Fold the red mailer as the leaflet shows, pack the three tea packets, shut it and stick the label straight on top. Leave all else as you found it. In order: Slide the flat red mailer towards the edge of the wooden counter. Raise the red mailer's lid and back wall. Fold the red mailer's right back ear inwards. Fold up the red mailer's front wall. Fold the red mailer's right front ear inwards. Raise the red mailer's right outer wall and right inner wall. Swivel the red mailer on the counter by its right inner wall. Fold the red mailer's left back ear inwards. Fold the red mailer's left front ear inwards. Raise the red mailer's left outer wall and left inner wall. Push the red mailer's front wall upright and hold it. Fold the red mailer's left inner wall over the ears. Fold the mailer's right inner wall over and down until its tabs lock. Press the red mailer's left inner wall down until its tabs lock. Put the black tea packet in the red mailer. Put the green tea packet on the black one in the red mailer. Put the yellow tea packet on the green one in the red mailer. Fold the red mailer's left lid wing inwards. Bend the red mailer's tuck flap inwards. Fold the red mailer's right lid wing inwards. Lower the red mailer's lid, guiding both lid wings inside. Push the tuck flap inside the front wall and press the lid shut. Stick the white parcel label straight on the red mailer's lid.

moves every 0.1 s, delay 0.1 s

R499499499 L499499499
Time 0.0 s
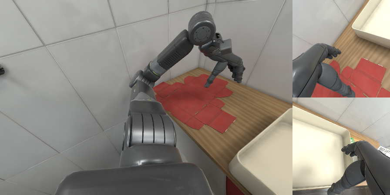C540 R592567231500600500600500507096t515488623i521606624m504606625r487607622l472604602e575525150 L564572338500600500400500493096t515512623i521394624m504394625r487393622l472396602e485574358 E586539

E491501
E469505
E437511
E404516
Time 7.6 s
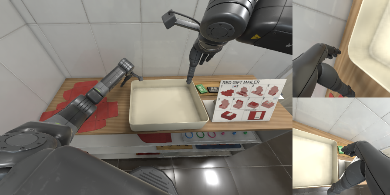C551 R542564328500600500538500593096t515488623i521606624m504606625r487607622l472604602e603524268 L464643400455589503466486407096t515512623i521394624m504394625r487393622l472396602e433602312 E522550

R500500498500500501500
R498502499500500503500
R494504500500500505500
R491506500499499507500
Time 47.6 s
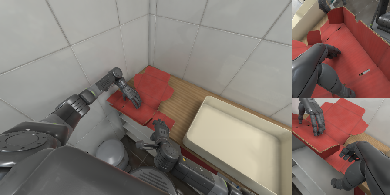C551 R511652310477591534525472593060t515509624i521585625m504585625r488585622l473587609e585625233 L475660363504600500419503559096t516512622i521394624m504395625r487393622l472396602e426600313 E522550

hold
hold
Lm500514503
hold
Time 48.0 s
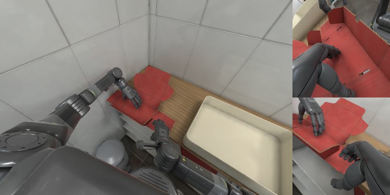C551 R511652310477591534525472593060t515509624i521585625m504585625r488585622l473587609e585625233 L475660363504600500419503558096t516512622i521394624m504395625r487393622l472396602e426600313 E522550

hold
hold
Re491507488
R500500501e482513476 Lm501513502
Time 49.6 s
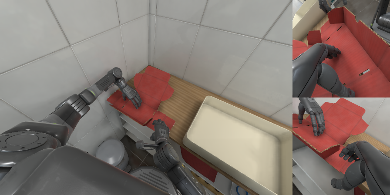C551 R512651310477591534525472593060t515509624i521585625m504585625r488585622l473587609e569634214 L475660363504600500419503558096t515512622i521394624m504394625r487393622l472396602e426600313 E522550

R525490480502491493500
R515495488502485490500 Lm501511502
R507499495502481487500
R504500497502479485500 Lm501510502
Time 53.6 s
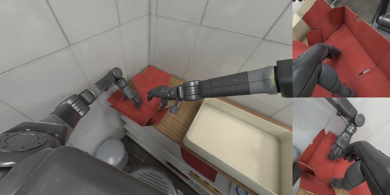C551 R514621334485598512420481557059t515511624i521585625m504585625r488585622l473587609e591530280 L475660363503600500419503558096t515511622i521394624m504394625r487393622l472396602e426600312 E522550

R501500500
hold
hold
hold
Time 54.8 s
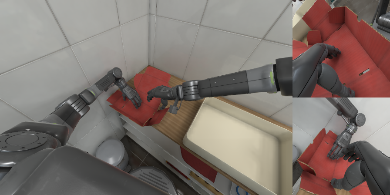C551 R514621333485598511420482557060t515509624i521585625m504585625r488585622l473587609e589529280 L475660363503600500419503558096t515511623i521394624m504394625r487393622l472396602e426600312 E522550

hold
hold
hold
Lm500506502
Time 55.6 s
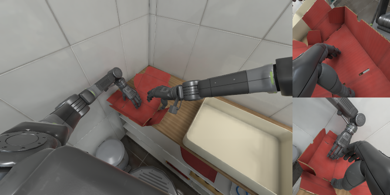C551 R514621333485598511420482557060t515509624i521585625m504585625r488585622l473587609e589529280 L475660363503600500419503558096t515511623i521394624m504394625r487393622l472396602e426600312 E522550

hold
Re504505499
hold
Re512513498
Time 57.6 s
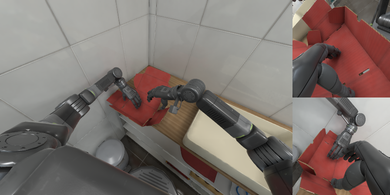C551 R514621333485598511420481557060t515509624i521585625m504585625r488585622l473587609e594600264 L475660363503600500419503558096t515511623i521394624m504394625r487393622l472396602e426600312 E522550

Re466535488
Re469527491 Lm500506502
hold
hold
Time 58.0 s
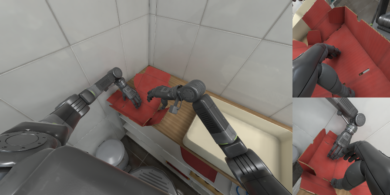C551 R514621333485598511420481557060t515509624i521585625m504585625r488585622l473587609e584610260 L475660363503600500419503558096t515511623i521394624m504394625r487393622l472396602e426600312 E522550

hold
hold
hold
R515506492511502504500t500506500i500495500m500494500r500495500l500494500e519512472 Lt500487503i500510502m500507501r500506500l500504502
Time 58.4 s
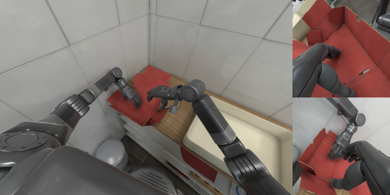C551 R514621333485598511420482557060t515509624i521585625m504585625r488585622l473587609e583611260 L475660363503600500419503558096t515510623i521394624m504394625r487393622l472396602e426600312 E522550

R530513483521504507500t500511500i500489500m500489500r500489500l500489500 L498510498t500482502i500516501m500512500r500511500l500508504
R538516477526505508500t500511500i500488500m500489500r500489500l500489500 L498501497i500515501r500512500l500508504
R535516478525505508500t501507499i500496499m500498499r500494500l500496500 L499488497i500512500m500514501r500512500
R524517485519504506500t500499500i500498500m500498500l500499500 L500474497499498500500t500488500i500506500m500512500r500512500l501506503
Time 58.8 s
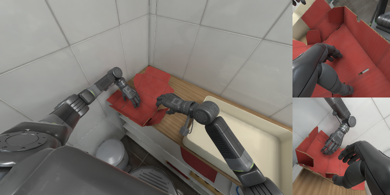C551 R525626327478589540426458553040t515519624i521574626m504574625r488575622l473576609e593618240 L474659362501600500419501558077t515498624i521410625m504403625r488405622l472403606e425600312 E522550

R512519492513503504500t500499500i500499500r500499500l500499500 L500462497500494499500t500496500i500505500m500511500r500505500l501509503
R499521500507501502500t501510498i500492499m500495499 L498461493500487498500t500495500i500504500m500501500r500505500
R491523505t500501500i500498500m500498500 L498464488499481497500t501482499i500511500m500503500l500505501
R488522507t500506500i500497500m500498500 L498467486498476495500t500501500i500501500
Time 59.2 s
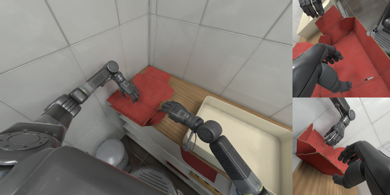C551 R529634326475580554430446547032t515524624i521570625m504572625r488574622l473575609e596622224 L474644360503600500412503547061t515490625i521416625m504411625r488413622l473412609e418598310 E522550

R489521507t499496501i500503501m500501501 L498467485498472494500t500493499i500503500m500506500
R493514504 L498467484498471494500t499509500i500495500m500503500
Rt500497500 L499470484498473495500
L501481489499483497500
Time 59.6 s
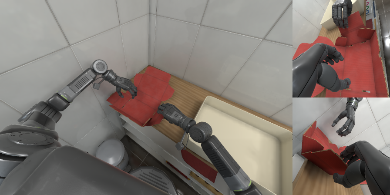C551 R525641329475580554430447547036t515522624i521572626m504572625r488573622l473575609e593624226 L474630354512599500401512504056t515488624i521417625m504416625r488415622l473413609e400595297 E522550

Lt500503500
Li500499500
L501500501
hold
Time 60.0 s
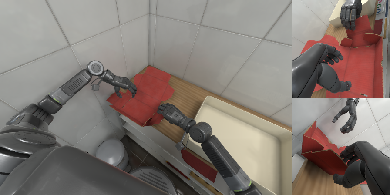C551 R525641329475580554430447547036t515521624i521572626m504573626r488573622l473575609e593624226 L474628353513599501401513499059t515490624i521416625m504416625r488415622l473413609e398595295 E522550

hold
R500499498
R500498497 L501500500
hold
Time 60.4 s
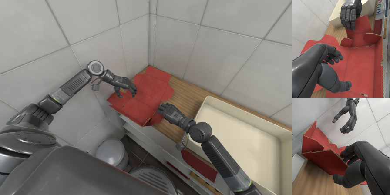C551 R525641328475580554430447547036t515521624i521572626m504573626r488573622l473575609e593624225 L474628353513599501401513499060t515490624i521416625m504416625r488415622l473413609e398595295 E522550

hold
hold
Rt500504500i500495500m500495500r500495500l500496500
Rt500505500i500494500r500494500
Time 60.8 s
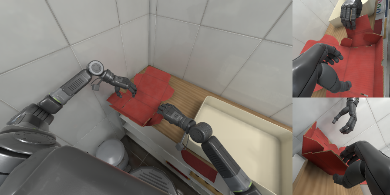C551 R525641328475580554430447547036t515521624i521572626m504573626r488573622l473575609e593624225 L474628353513599501401513499060t515490624i521416625m504416625r488415622l473413609e398595295 E522550

Ri500494500m500494500r500494500l500495500
Rt500504501i500494500m500494500r500494500l500495500
Ri500494500m500494500r500494500l500495500
Rt500504500i500494500m500494500r500494500l500495500
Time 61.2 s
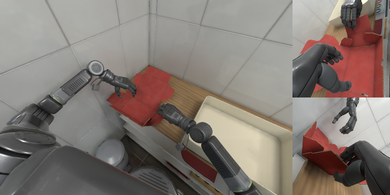C551 R525641328475580554430447547023t515526625i521564626m504565626r488566622l473569609e593624225 L474628353513599501401513499060t515490624i521416625m504416625r488415622l473413609e398595295 E522550

Rt500506500i500494500m500494500r500494500l500495500
Rt500506500i500494500m500494500r500494500l500495500
Rt500505500i500493500m500494500r500494500l500495500
Rt500506500i500493500m500494500r500494500l500495500
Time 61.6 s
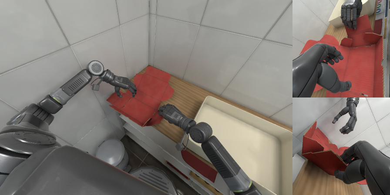C551 R525641328475580554430447547010t515532625i521557626m504558626r488558622l472562609e593624225 L474628353513599501401513499060t515490624i521416625m504416625r488415622l473413609e398595295 E522550

Rt500506499i500494499m500494499r500494500l500495500
Rt500506499i500496499l500495500
Rt500503499i500496499m500499499r500496499l500494500
Rt501511497i499492498m500498499r500495499l500492500
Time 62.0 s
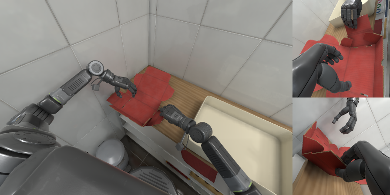C551 R525641328475580554430447547001t515536625i521552626m504552625r488552622l472555609e593624225 L474628353513599501401513499060t515490624i521416625m504416625r488415622l473413609e398595295 E522550

Rt502519493i499488496m500496498
Rt502524490i498486494m501494497r501497499
Rr501496498
Rt502523490i498485494
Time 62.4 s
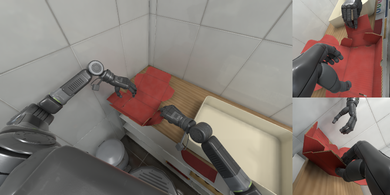C551 R525641328475580554430447547000t515538624i520551626m504551625r487550622l472549609e593624225 L474628353513599501401513499060t515490624i521416625m504416625r488415622l473413609e398595295 E522550

hold
hold
hold
hold
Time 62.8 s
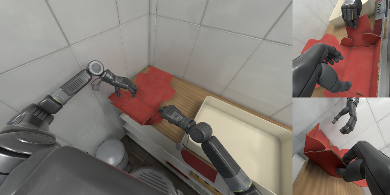C551 R525641328475580554430447547000t515538624i519551626m505551624r488549622l472549609e593624225 L474628353513599501401513499060t515490624i521416625m504416625r488415622l473413609e398595295 E522550

R500498502498500497500
R498494507494498491500
R497491511491496486500
R499491513490495484500
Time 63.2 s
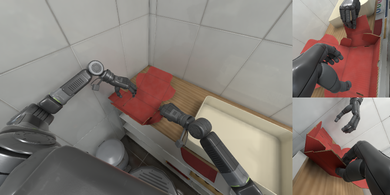C551 R524640330481585549425455548000t515538624i519551626m505551624r488549622l472549609e592624229 L474628353513599501401513499060t515490624i521416625m504416625r488415622l473413609e398595295 E522550

R503492513491494484500
R508493512492493485500
R512494511493491487500
R517495510495490490500
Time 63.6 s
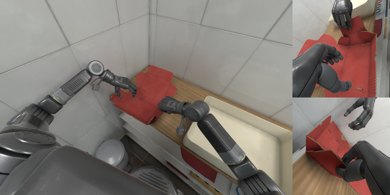C551 R527637335497593536413480545000t515538624i519551626m505550624r488548621l472549609e592617244 L474628353512599501401513499060t515490624i521416625m504416625r488415622l473413609e398595295 E522550

R520497509497489493500
R525498507498489496500
R527498506499489499500m499496499r500499500
R527498506500489500500
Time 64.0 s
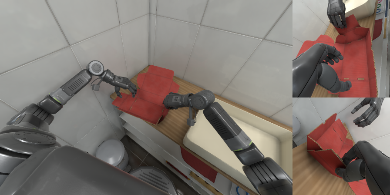C551 R537637339500595532405490529000t515538624i519551626m505550624r488548621l472549609e598607253 L474628353513599501401513499060t515490624i521416625m504416625r488415622l473413609e398595295 E522550

R525499506501489501500
R525500505501490501500
R525500504500491504500
R526501503501492508500
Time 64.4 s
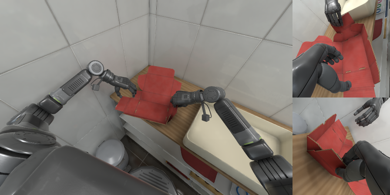C551 R546637341494594532402488516000t515538624i519551626m503550625r488548622l472549609e600605254 L474628353513599501401513499060t515490624i521416625m504416625r488415622l473413609e398595295 E522550

R528503502502494513500
R529505501502495517500
R525505500501496517500
R514502499501498510500
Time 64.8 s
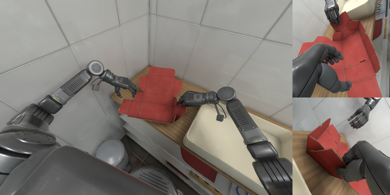C551 R558639342469589533406465506000t515538624i519551626m503550625r487548622l472549609e600605252 L474628353512599501401512499060t515490624i521416625m504416625r488415622l473413609e398595295 E522550

R504500499m501498499r500498499
hold
hold
R500499499t501515495i501490496m500498499r500499500
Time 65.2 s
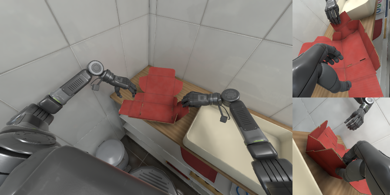C551 R558639342466588533407463506000t515538624i519551626m504550625r487548622l472549609e600605252 L474628353513599501401513499060t515490624i521416625m504416625r488415622l473413609e398595295 E522550

Rt500502500i500499500m500499500r501500500
Rt500499500i500501500m500501500r500501500l500501500
Rt500499500i499502501m500502500r500502500l500502500
Rt500499499i499502500m500503500r500503500l500503500
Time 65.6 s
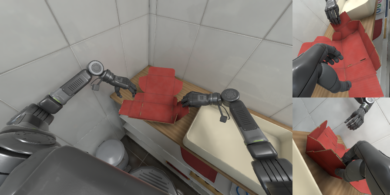C551 R558639343467588533407463506001t515535625i519553626m504551625r487549622l472550609e600605252 L474628353512599501401512499060t515490624i521416625m504416625r488415622l473413609e398595295 E522550

Rt500498499i499502500m499503500r500503500l500504500
Rt500493499i499511501m500509500r500507500l500510500
Rt500489500i501514501m500511500r500517500l500516500
Rt500485500i502515500m500515500r500521500l499518500
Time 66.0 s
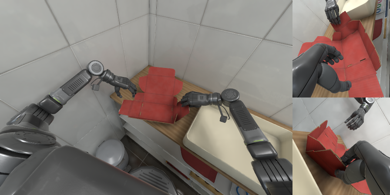C551 R558639343467588533407463506011t515532624i518558627m503557625r487554622l472557609e600605252 L474628353513599501401513499060t515490624i521416625m504416625r488415622l473413609e398595295 E522550

Rt500483500i502512498m500517500r500522500l499519500
Rt500482500i501518498m500518500l500518500
Rt500488500i501515499m500515500r500512500
Rt500495500m500510500r500508500l502507500
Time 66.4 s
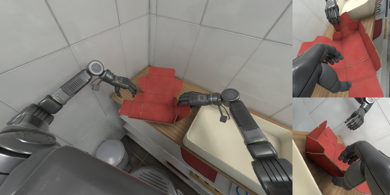C551 R558639343467588533407463506055t515510624i520580625m504580625r487579622l472582610e600605252 L474628353513599501401513499060t515490624i521416625m504416625r488415622l473413609e398595295 E522550

Rl501505500
hold
hold
hold
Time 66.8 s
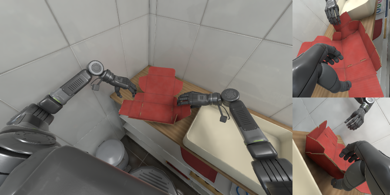C551 R558639343467588533407463506060t515509624i521584625m503584625r487584622l473587610e600605252 L474628353513599501401513499060t515490624i521416625m504416625r488415622l473413609e398595295 E522550

hold
hold
hold
R504494498500500501500
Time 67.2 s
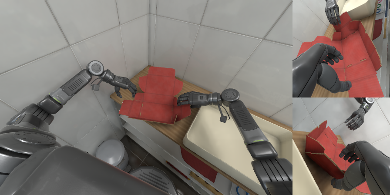C551 R558639343467588533407463506060t515509624i521584625m503584625r487584622l473587610e600605252 L474628353513599501401513499060t515490624i521416625m504416625r488415622l473413609e398595295 E522550

R512482498500500503500
R520471498501500505500
R523467497501500505500
R520472497500500504500
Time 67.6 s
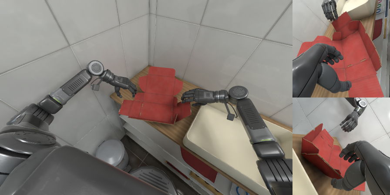C551 R564631342463587533409459506060t515509624i521584625m504584625r487585622l473587610e602604252 L474628353513599501401513499060t515490624i521416625m504416625r488415622l473413609e398595295 E522550

R511483498500500503500
hold
R500499499
hold
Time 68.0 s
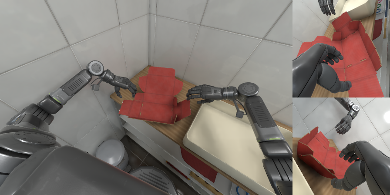C551 R567625342460585533411455506060t515509624i521584625m504584625r487585622l473587610e605601252 L474628353512599501401512499060t515490624i521416625m504416625r488415622l473413609e398595295 E522550

R500496498503500498500 L506493497503498498500
R500488497512500495500 L521479491512494494500
R500485496516500494500 L528472487516493492500
R500489496510500496500 L519481490510496494500
